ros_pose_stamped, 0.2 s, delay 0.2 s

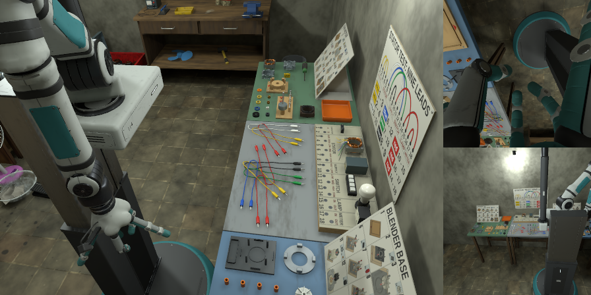R 166 -236 270, 7 5 -100, -46 89 1, 36, tips 0 -26 146, 113 -37 129, 15 21 146, -15 21 146, -113 -37 129. Base. Camera 571 -670 1017, -19 73 -66, 98 19 -7
pose: {position: {x: 0.1661, y: -0.2363, z: 0.2702}, orientation: {x: -0.234, y: 0.971, z: 0.015, w: 0.040}}
gripper: {position: 0.0358}
thumb: {thumb_x: 0.0000, thumb_y: -0.0261, thumb_z: 0.1464}
index: {index_x: 0.1131, index_y: -0.0371, index_z: 0.1289}
middle: {middle_x: 0.0151, middle_y: 0.0210, middle_z: 0.1464}
ring: {ring_x: -0.0151, ring_y: 0.0210, ring_z: 0.1464}
little: {little_x: -0.1131, little_y: -0.0371, little_z: 0.1288}
base: {forward: 0.0000, left: 0.0000, turn_left: 0.000}

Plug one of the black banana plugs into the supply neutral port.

pose: {position: {x: 0.1731, y: -0.2286, z: 0.2657}, orientation: {x: -0.255, y: 0.966, z: 0.017, w: 0.034}}
gripper: {position: 0.0362}
thumb: {thumb_x: 0.0000, thumb_y: -0.0264, thumb_z: 0.1470}
index: {index_x: 0.1138, index_y: -0.0364, index_z: 0.1281}
middle: {middle_x: 0.0153, middle_y: 0.0212, middle_z: 0.1465}
ring: {ring_x: -0.0153, ring_y: 0.0212, ring_z: 0.1465}
little: {little_x: -0.1138, little_y: -0.0364, little_z: 0.1280}
base: {forward: 0.0000, left: 0.0001, turn_left: 0.000}
